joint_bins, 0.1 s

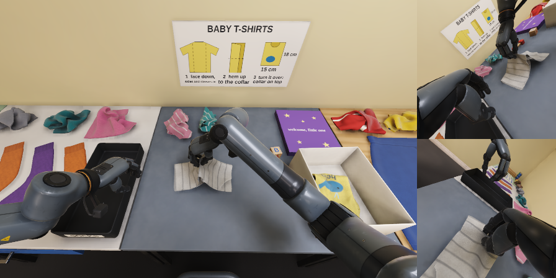R joints 30 20 -37 101 58 -81 -36, 502 26 100, 0 -2 -100, 2 100 -2, 0, tips 17 44 121, 25 60 124, 6 59 125, -13 54 121. L joints 53 112 -104 142 -25 -21 108, 400 244 150, 15 -7 -99, -93 34 -17, 31, tips 17 -23 123, 26 -70 124, 6 -71 124, -15 -71 121. Torso joints 686. Base. Head 0 49. Camera 128 0 659, 66 0 -75, 0 -100 0

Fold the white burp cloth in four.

129 129 130 132 129 124 133 0 128 128 128 128 128 128 128 128 128 128 128 128 128 128 128 128 128 128 128 83 128 128 128 128 128 128 128 128 128 128 128 128 128 128 128 128 128 128
